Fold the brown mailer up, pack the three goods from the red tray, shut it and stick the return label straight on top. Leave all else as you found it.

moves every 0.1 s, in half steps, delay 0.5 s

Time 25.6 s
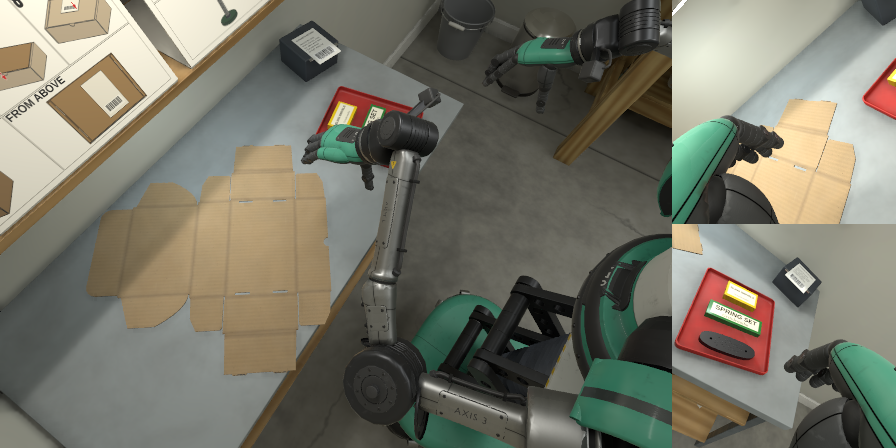C564 R595644397499600500421500561096t515488623i521606624m504606625r487607622l472604602e694629388 L510654355500600500579500439096t515512623i521394624m504394625r487393622l472396602e524642262

hold
B502500503
B508501510
B516502520
B523503530
B529503538
B534504544
B537505549
B538505551
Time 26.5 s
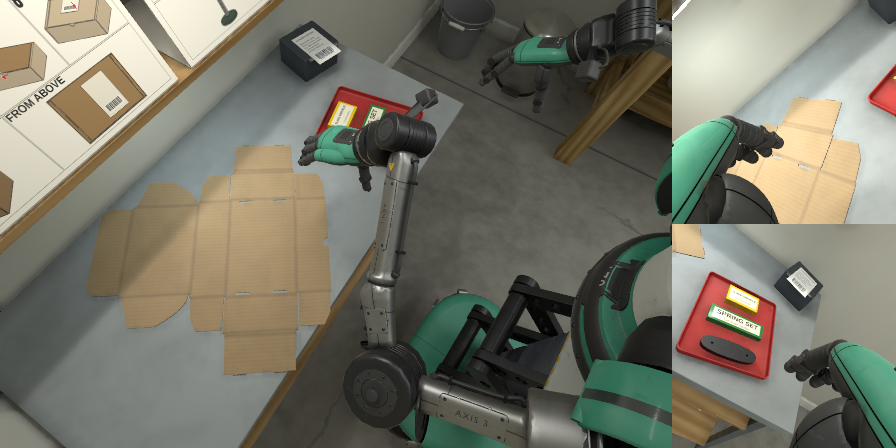C564 R592644397499600500420499560096t515488623i521606624m504606625r487607622l472604602e692629389 L508653353500600501581501441096t515512623i521394624m504394625r487393622l472396602e523642262

B537505549
B535505546
B531504541
B525503534
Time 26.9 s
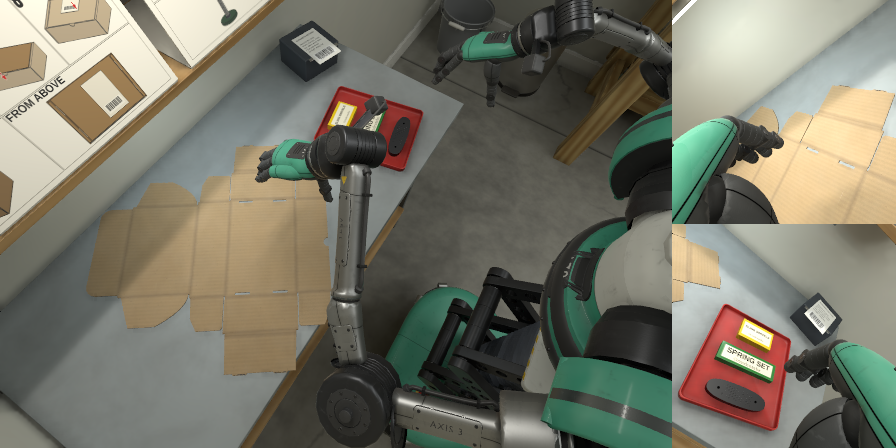C564 R566645398499600500413500550096t515488623i521606624m504606625r487607622l472604602e669629401 L488653345500600500587500451096t515512623i521394624m504394625r487393622l472396602e515642256

B518502524
B511501514
hold
hold
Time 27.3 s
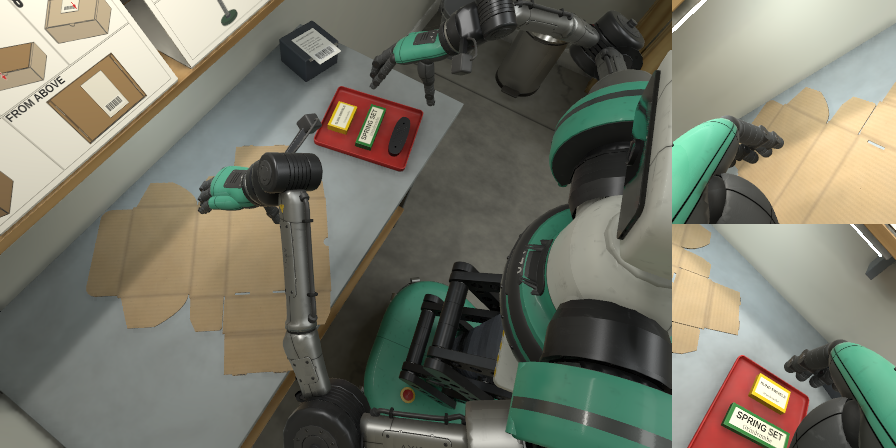C564 R535645395500600500407500537096t515488623i521606624m504606625r487607622l472604602e637629413 L465654331500600500593500463096t515512623i521394624m504394625r487393622l472396602e505642247

hold
hold
hold
hold
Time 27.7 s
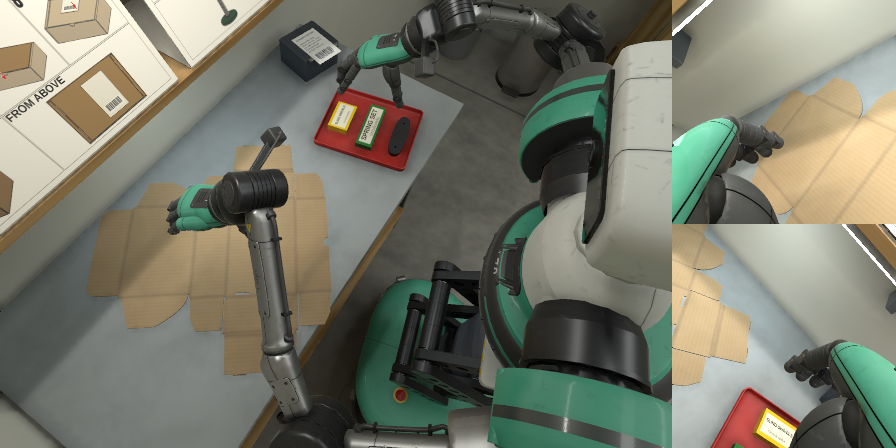C564 R522645392500600500405500531096t515488623i521606624m504606625r487607622l472604602e619629417 L456654324500600500595500469096t515512623i521394624m504394625r487393622l472396602e500642242

Lr500501500
Li501500500m501500500r500518501l500505503
Li502500500r501548490l503533506
Li502500500m502500500r502562461l507560489
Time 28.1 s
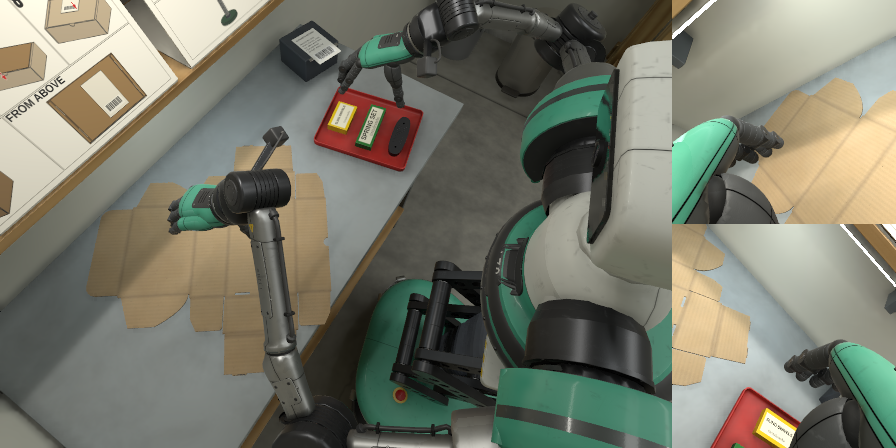C564 R523644392500600500405500531096t515488623i521606624m504606625r487607622l472604602e619629417 L457653324500600500595500469096t515512623i521394624m504394625r487393622l472396602e500642242

L500500500r502542450l507556460
Lr501516459l502527455
hold
Ll501499493
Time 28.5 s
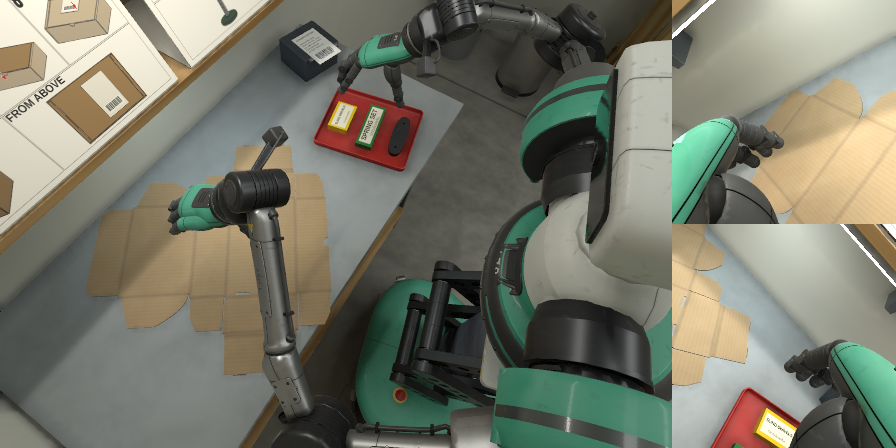C564 R523644392500600500405500531096t515488623i521606624m504606625r487607622l472604602e619629417 L457653324500600500595500469096t515512623i522395624m505394625r488406623l472400604e500642242

Lr501500498l501500498
Rr500499500 Ll501500498
Ri501500500m501500500r500482501l500495503 Ll500500498
Ri502500500r501452490l503467506 Ll500500498
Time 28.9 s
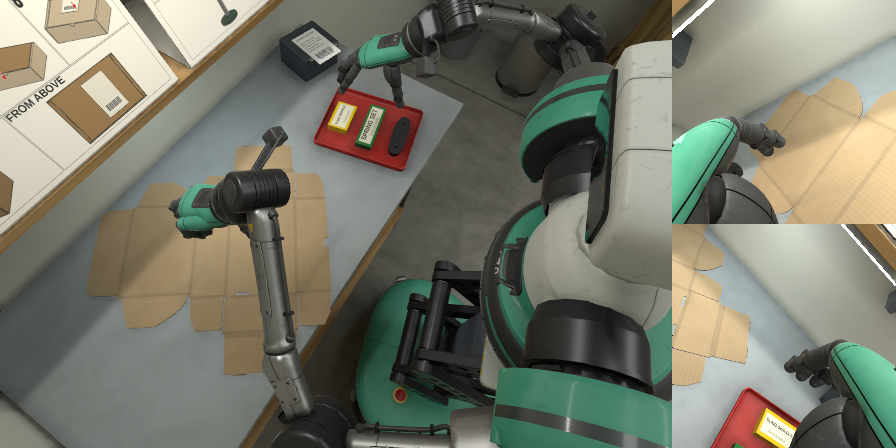C564 R523645392500600500405500531096t515488623i521606624m504606625r487607622l472604602e619629417 L457654324500600500595500469096t515512623i523394624m506394625r490460570l478462566e500642242

Ri502500500m502500500r502438461l507440489
Rr502458450l507444459
Rr501484463l502473455
Rr501498482l501496474
Rr501500493l500501493
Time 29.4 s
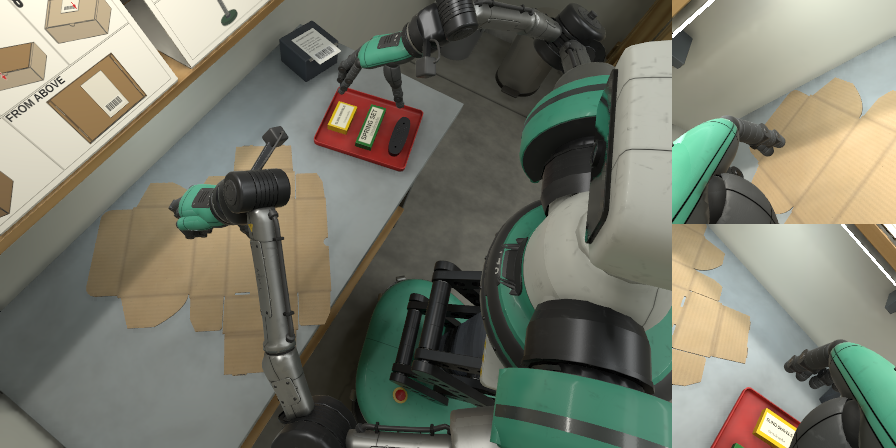C564 R523645392500600500405500531096t515488623i521606624m504606625r487601622l472603603e619629417 L457654324500600500595500469096t515512623i523394624m506394625r490460567l479461561e500642242

Rr500500498l501500498
Rr500500498e494514498
Rr500500498l501500498e484530496
R500498500l500500498e481540494
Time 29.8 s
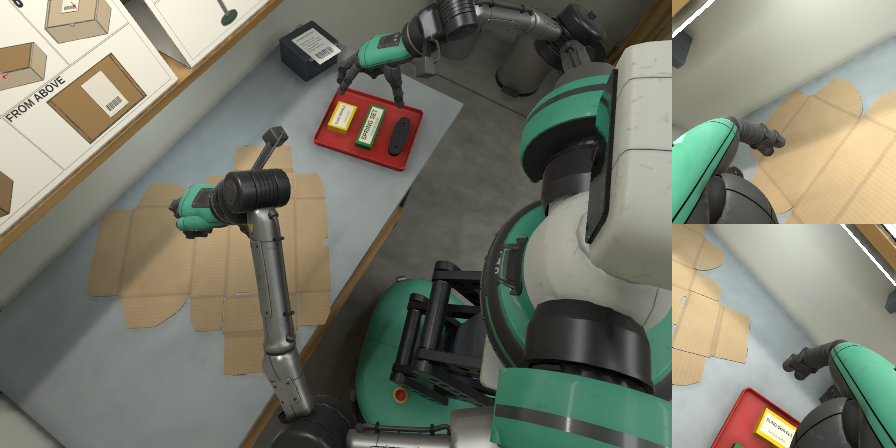C564 R523645392500600500405500531096t515488623i523606624m506606625r490540574l479537570e619629417 L457654324500600500595500469096t515512623i523394624m506394625r491460567l479461560e500642242

Rl500500498e480544492
R494502498t500503501i500494501m500497500e477536493 L500500496t500497501i500506501m500503500
R473516491501494498500t500509501i500488501m500491500e475502503 L500510480501496498500t500491501i500512501m500509500
R452532484500490496500t500512501i500486501m500488500e467478512 L499520467500490496500t500488501i501514501m500512500
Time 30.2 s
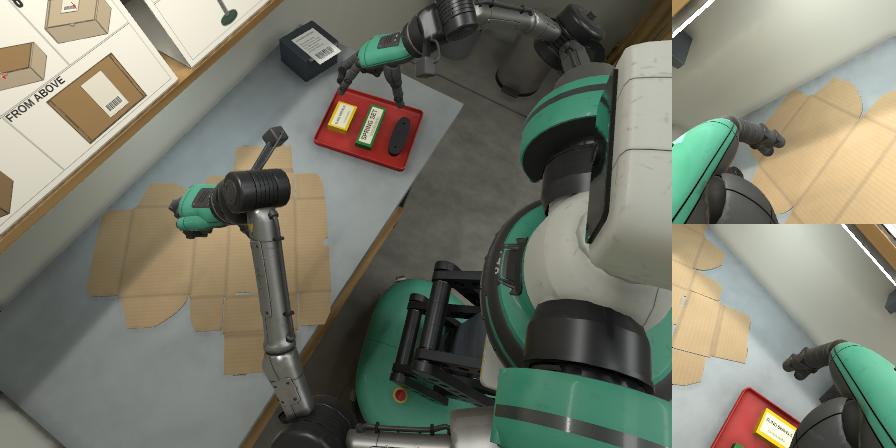C564 R523645392500600500405500531096t515488623i523606624m506606625r490540568l479539562e619630417 L457654324500600500595500469096t515512623i523394624m506394625r491460567l479461560e500642242

R440536484500490496500t500512500i501488500m500488500e455488509 L497524460500488496500t500488500i501512500m500512500
R438538483499490497500t500511500i501491500m500488500 L497528460498490495500t500489500i500509500m500512500
R438538483499488497500t500506500i500496500m500495500 L496524462500490496500t500494500i500504500m500505500
R440540484499488497500t500506500i500497500m500495500 L499526461500490496500t500494500i500503500m500505500
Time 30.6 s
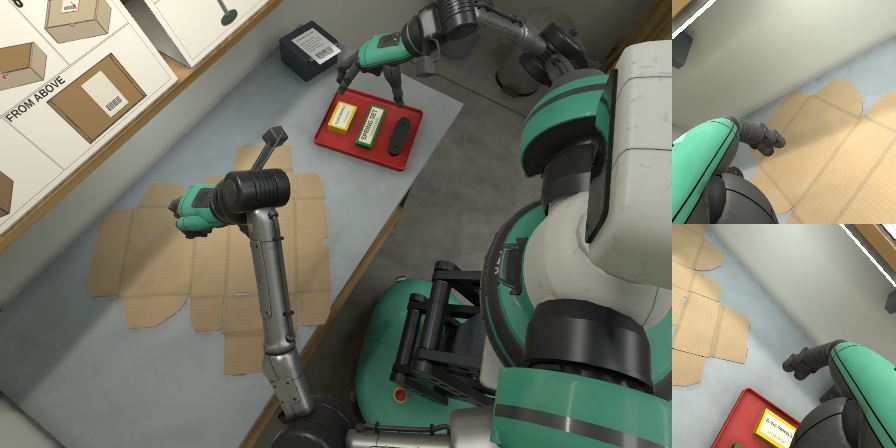C564 R523645392499600500405500531096t515488623i523604625m506606625r490540566l479539560e614638415 L457654324500600500595500469096t515512623i523396625m506394625r491460567l479461560e500642241

R440538484499490497500t500505500m500498500l500500499 L498526458500490496500t500495500m500502500r500500499
R440538482499490497500t500515499i499494499m500494499r500501498l500500498 L499526461498490495500t500485499i499507499m500506499r500500498l500500498
R440540482499490497500t500503500i500499500m500498500r500501500l500500499 L497526460498488495500t500497500i500501500m500502500r499500500l500500499
R440540484499488497500t500497500i500502500r500500501l500500501 L497524460500488496500t500503500i500498500
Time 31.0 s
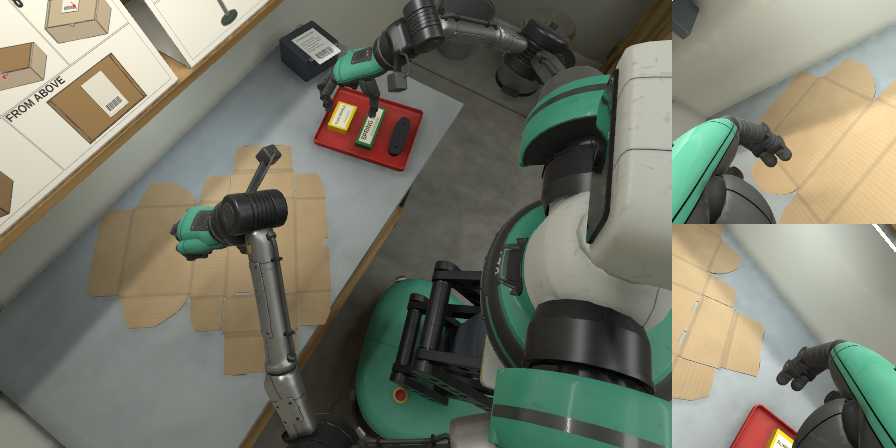C564 R511652389503600500403503525070t515503624i524587626m506590625r490540566l479539560e605637417 L457658316503600500597497476070t515497624i524413626m506410625r491460567l479461560e502645236

R440538484500488496500l500500501 L499524461500490496500l500500501
R440538484500490496500i500501500 L499524461500490496500
R440538484499490497500 L497526460498490495500
R440540484499490497500 L497526460498490495500
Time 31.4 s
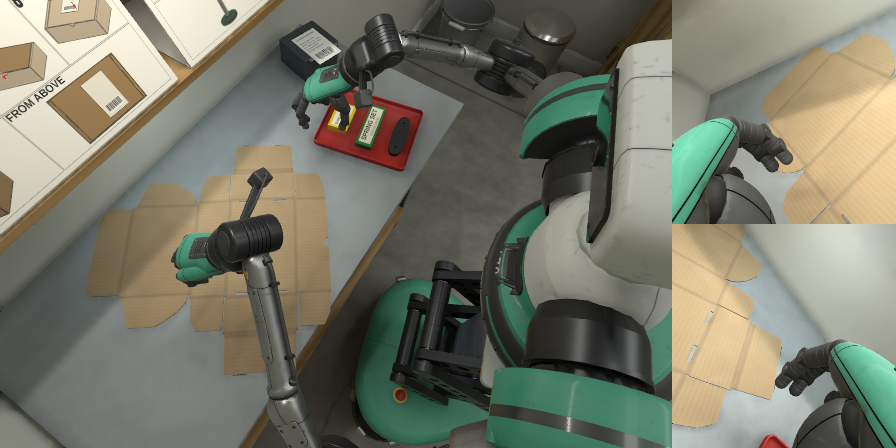C564 R499660386507600500402507516056t515513624i524583625m506585625r490540565l479539559e592645413 L456664308506600500598494483056t515487624i524418625m506415625r491460566l479461559e504648229

R440540484501490498500 L499526461500490496500
R442540484501490498500 L499524461500490496500
R441538486499488497500 L497526460500488496500
R439538490499490497500 L498528462500488496500
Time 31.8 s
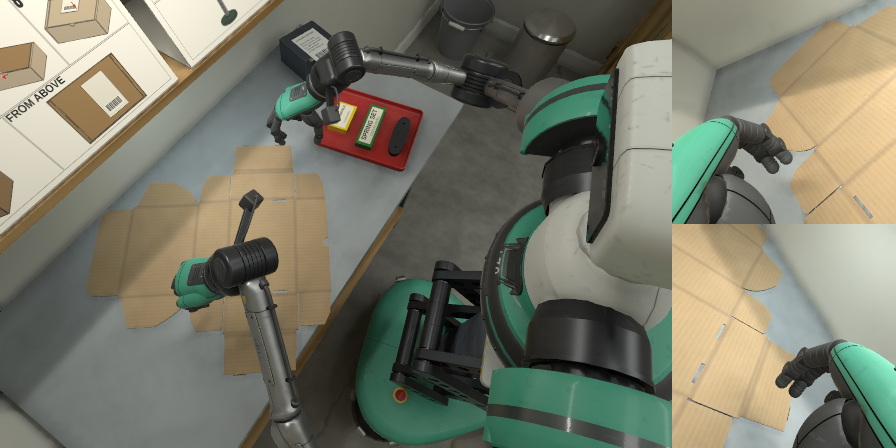C564 R486669383511599500401511508059t515510624i524584625m506584625r490540566l478539560e580650407 L456670300510600501599490492059t515490624i524416625m506416625r490460566l478461559e507650223

R443536496499492497500 L498530469499492497500
R446534504500494500500 L499532476499494497500
R452528512 L500532485e508502486
R458524517 L501532492
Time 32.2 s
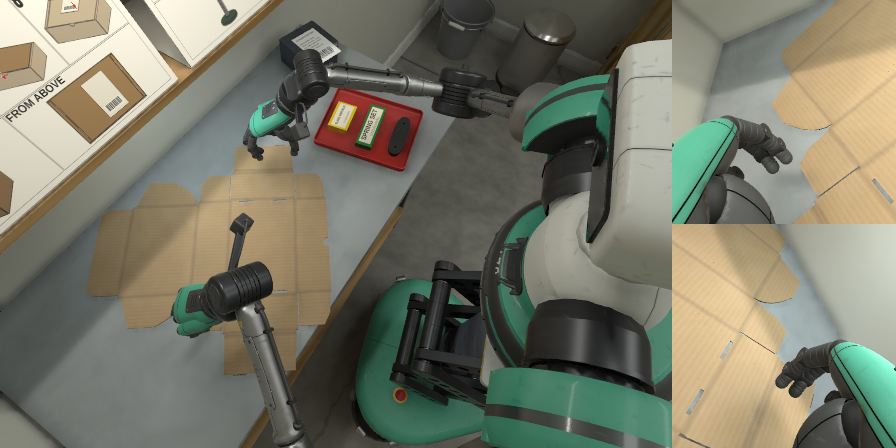C564 R473677379514599501401514500060t515510624i524584625m506584625r490540566l478539560e569652401 L456675291513599501599487499060t515490624i524416625m506416625r490460566l478461560e510651217

R460522522499500502500 L502532496
R460520524 L501532498
R461520525 L500532500
R465518522 L500528500
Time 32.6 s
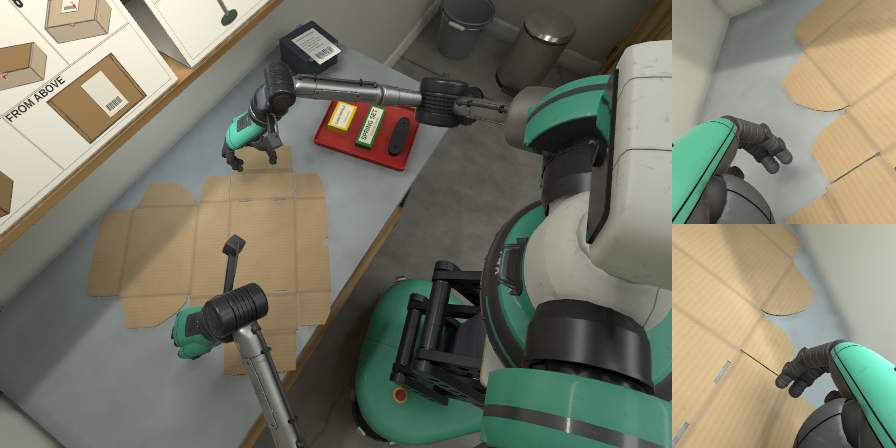C564 R461684378516599501402516494060t515510624i524584625m506584625r490540566l478539560e559651394 L455682284515599501599484506060t515490624i524416625m506416625r490460566l478461560e513653213

R479512513 L500518500
hold
hold
hold
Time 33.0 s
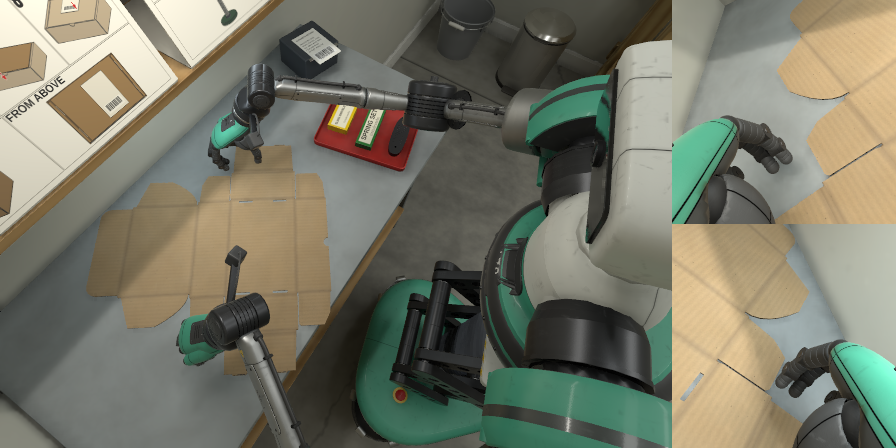C564 R453689383516599501402516493060t515510624i524584625m506584625r490540566l478539560e552648389 L455689283516599501599484506060t515490624i524416625m506416625r490460566l478461560e515654211

hold
R507516503 L507518499
R516530504 L512534498
R514534502 L511536500
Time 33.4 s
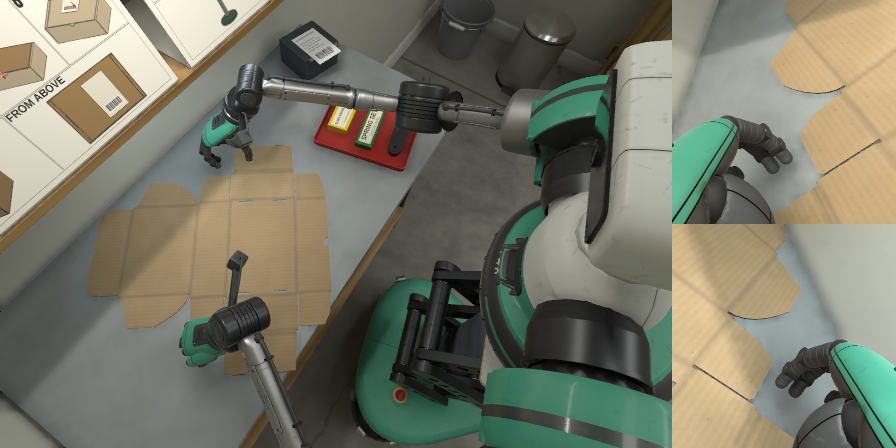C564 R448692386516599501401516493060t515510624i524584625m506584625r490540566l478539560e548646385 L455693283516599501599484506060t515490624i524416625m506416625r490460566l478461560e516655211

R507526499 L506526502
R503514499 L501514503
R503506499
hold
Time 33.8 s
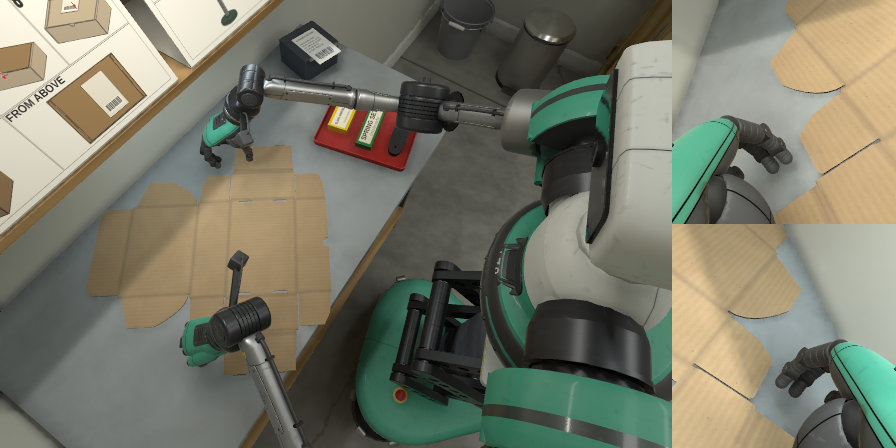C564 R448693386515599501401515493060t515510624i524584625m506584625r490540566l478539560e549646386 L456694283516599501599484506060t515490624i524416625m506416625r490460566l478461560e516656211

hold
R514504497 L515506506m501499500
R529504493 L526504511m501498500
R537502494499504497500m501500500 L523504507499504497500
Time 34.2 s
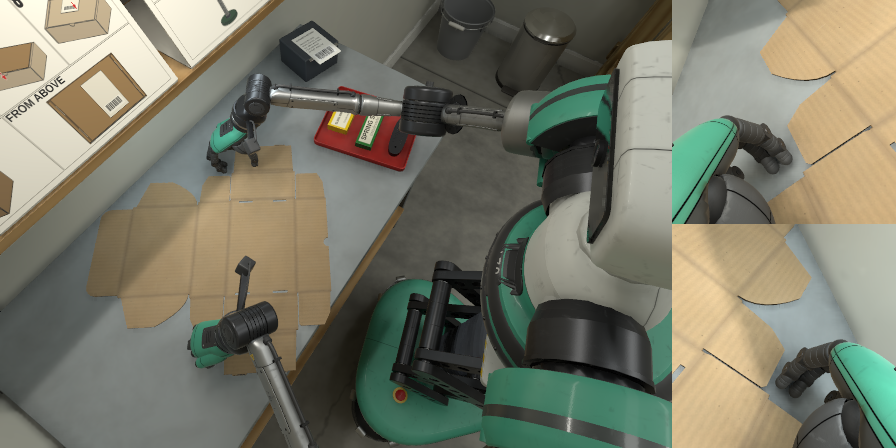C564 R450698386515599501401515493059t515510624i523584625m506584625r490540566l478539560e551649386 L457699283515599501599485506059t515490624i523416625m506416625r490460566l478461560e518657211

R540502497500508496500i501500500 L514504502499508497500
R545502497502512496500 L508504497499512497500
R550502495501512498500 L507504494499514497500
R557502493499514497500i500498500 L509504493499516497500i501503500m500501500
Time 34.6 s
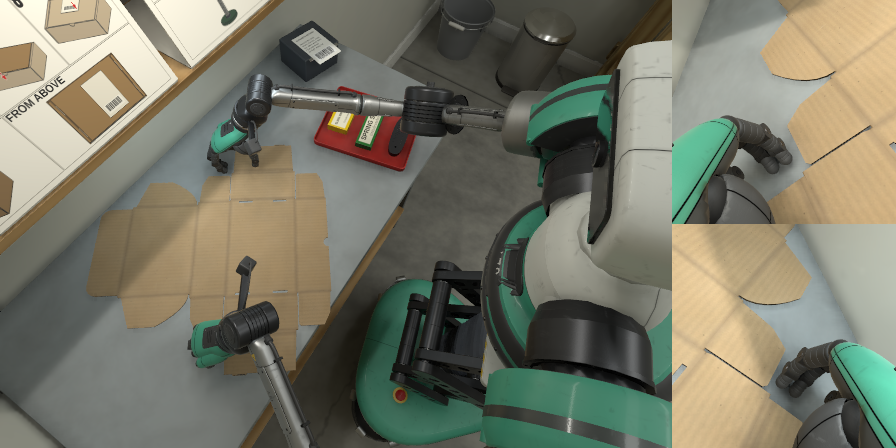C564 R451698386514599501401514493060t515510624i523584625m506584625r490540566l478539560e552650387 L457699284514599502599485507060t515490624i523415625m506416625r490460566l478461560e518657211

R561502493500516496500 L509504493499516497500
R566500493500516496500e551508528 L509504493499516497500i500504501
R569500490500518496500i499498500m499500500e553506529 L510504496500518496500
R572500489500518496500 L512504496500520496500i499504500
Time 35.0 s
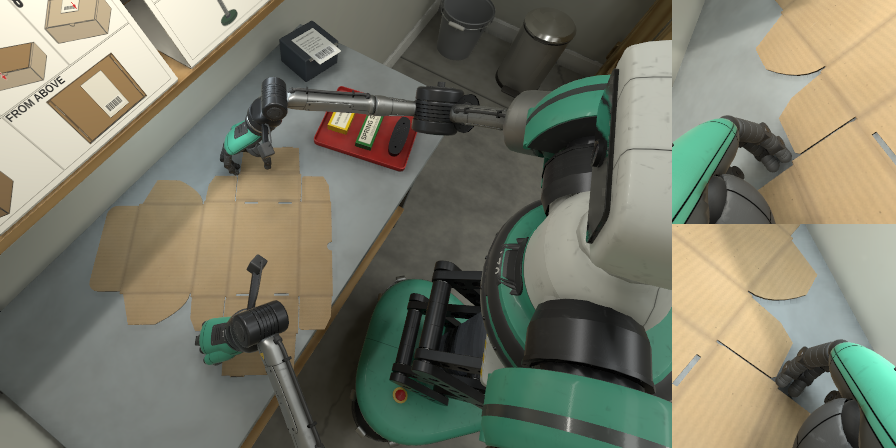C564 R459698385515599501401515499061t515510624i524586625m507584625r490540566l478539560e560654392 L460699284514599501599486502062t515490624i524413625m507415625r490460566l478461560e519657209

R573500487498518495500i499498500 L512506496499520497500i499505500
R575500486498518495500 L512506496501520498500
R576500484499520493500 L513506499499520497500
R576500484499520493500i500498501 L514506502499520497500i500504500e501488487
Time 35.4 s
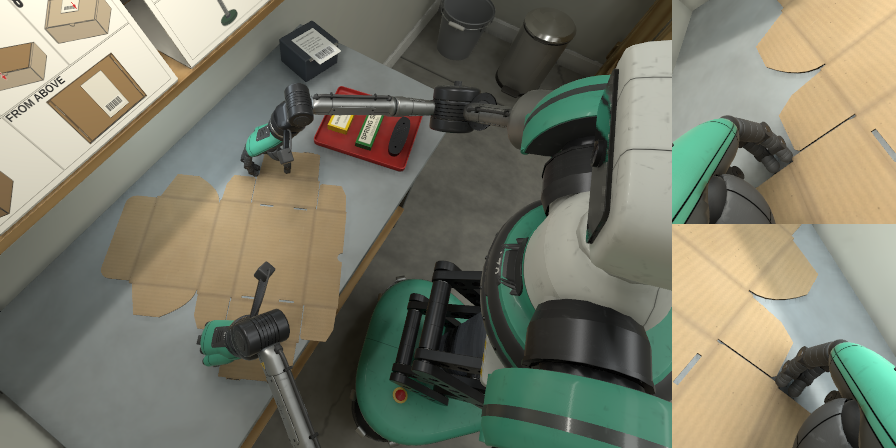C564 R471698383516599499402516509060t515510624i524585625m507584625r490540566l478539560e571658397 L462699283514599499599486491061t515491624i525414625m507415625r490460566l478461560e520656206

R574500483499520493500 L514506502499520497500
R575500481498518490500 L514504502499520497500i501503500
R573500481498518490500 L516504502499520497500i501502500
R569498479497518492500 L517504505499520497500i501501500
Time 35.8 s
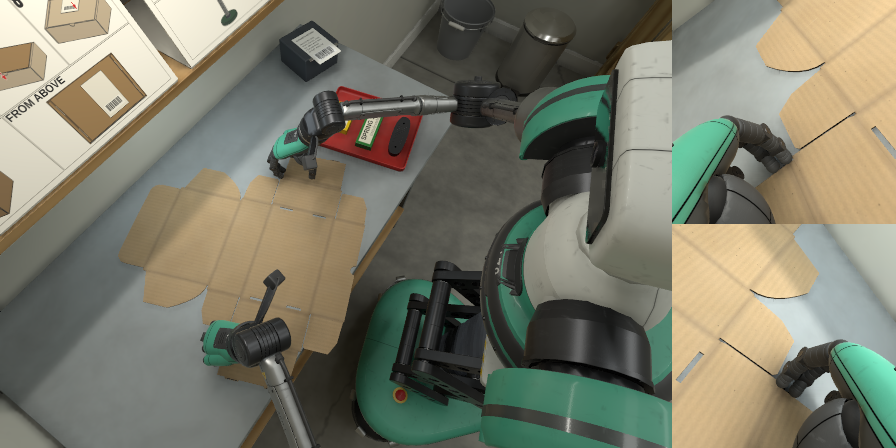C564 R487698380517599496404517522060t515510624i523585625m506584625r490540566l478539560e583659402 L463699282514599497596485477060t515491624i523415626m507416625r490460566l478461560e521654203

R568498478497518492500i501499499 L517504507499520497500i501500500
R563498479497516492500e532486511 L517504507499518497500m499500500
R558498481496516494500 L515504506499516497500i501499500
R553498481496514494500i501501500 L515504506501516498500i501499500
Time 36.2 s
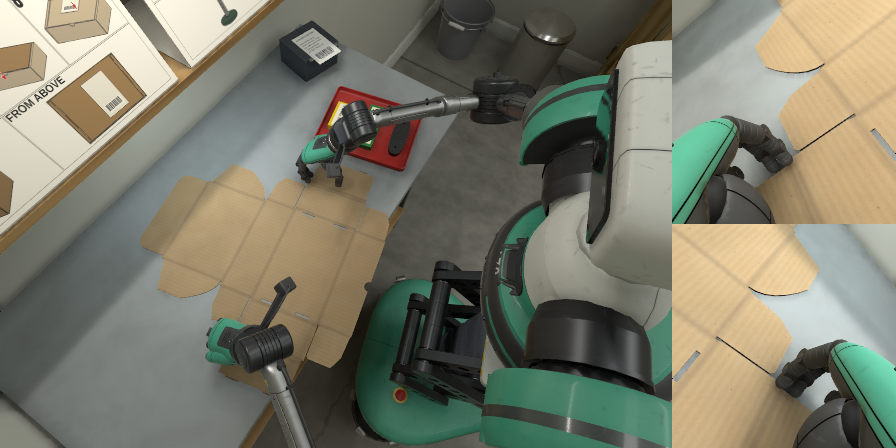C564 R503697376519598492409521536060t515510624i523584626m506584625r490540566l478539560e593658405 L466699282514599495592485464059t515491624i523418625m507416625r490460566l478461560e522652200

R549498481498512495500 L515504506501516498500i501498500
R542498483498510495500i500501500 L515504506499514497500
R534498486498510495500i500501500 L512504507499512497500i501498501m501500501
R518498492 L508504506
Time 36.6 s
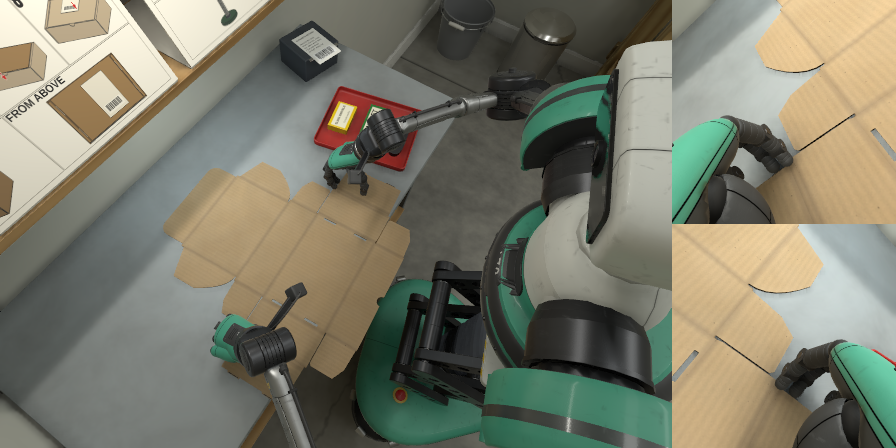C564 R517697371522597487416526547059t515510624i523583625m506584625r490540566l478539560e602656407 L468699283513599492587485452059t515491624i523418625m507416625r490460566l478461560e522651199

R507498499i500501500
Ri500501500
Ri500501500 Li501498500
hold
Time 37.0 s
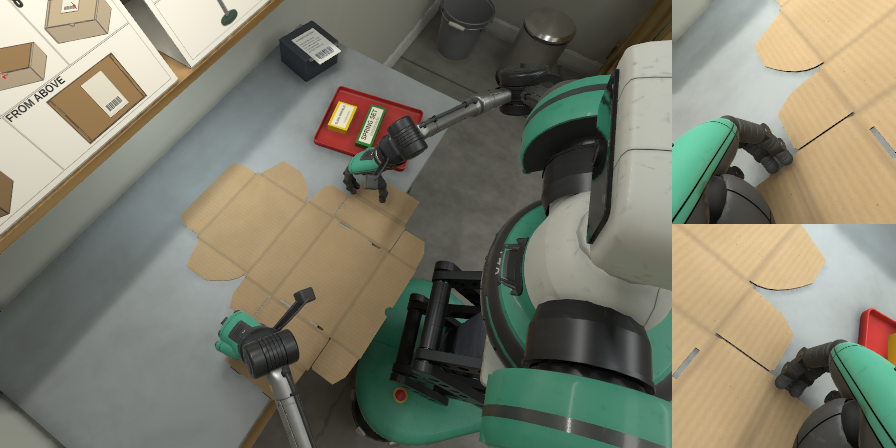C564 R528697367524596483421529555060t515510624i524583625m506585625r490540566l478539560e608654408 L471699284512599491581485444060t515491624i524417625m506416625r490460566l478461560e523651198

hold
R498496499 L504500502
R498482499e504494491 L504486502m500500499e508496506
R500462500499500502500e509482484 L502466501i501498499e515484511
R502448501e510472482 L502448501e517472511
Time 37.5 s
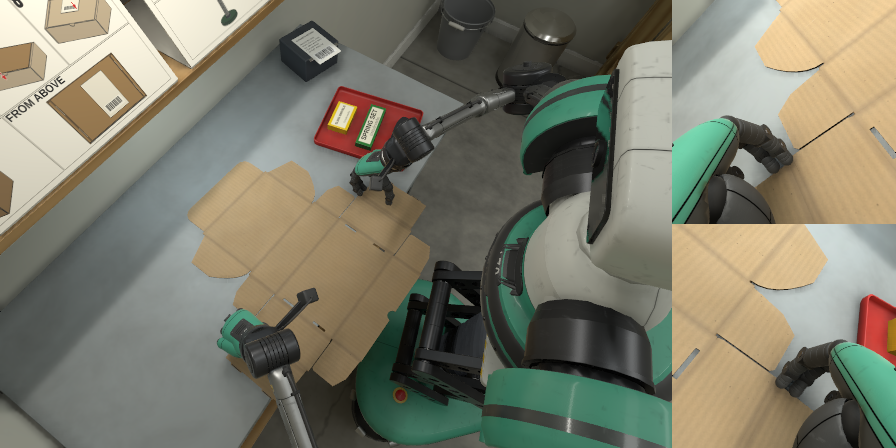C564 R531697366525595482423531556060t515510624i524584625m506585625r490540566l478539560e609654408 L471699284512599491580485442060t515491624i524417626m506416626r490460566l478461560e523651198

R504448500e505474483 L503444499500500500500i499501500e515472511
R500454500e504474484 L500452500e513472510
R499460502e504474484 L500462500e513472510
R499464502e505476483 L498466499m500500501e513472510
R500472500501500498500e508478482 L500472500e515474511
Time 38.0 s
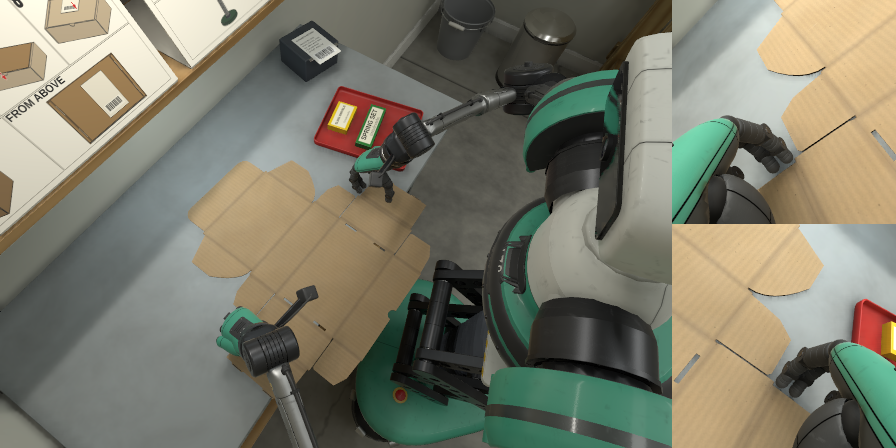C564 R530692366524595482423530556060t515510624i524584625m506584625r490540566l478539560e609652407 L471695285513599491580484441061t515491624i524415626m507416625r490460566l478461560e524649199

Re508488482 Le513486510
L502500501
hold
hold
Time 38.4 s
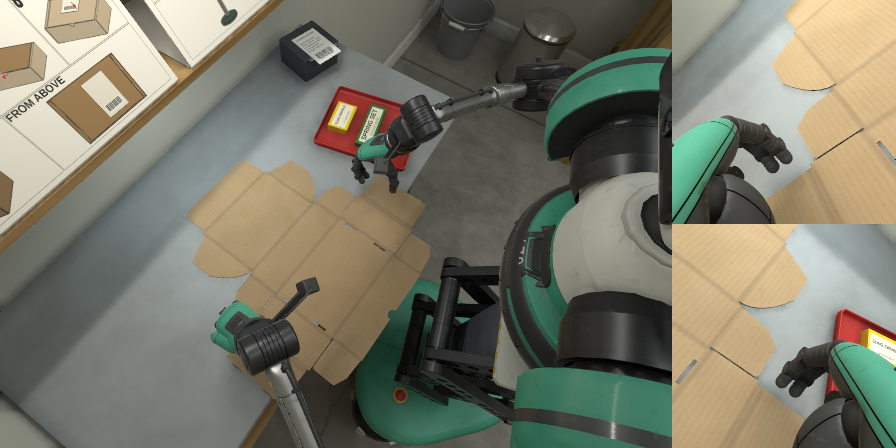C564 R530682366524595482423530556060t515510624i524584625m506584625r490540566l478539560e611646403 L472685285513599491580485442060t515491624i524416626m506416625r490460566l478461560e527643201

hold
hold
B493502491
B481507475
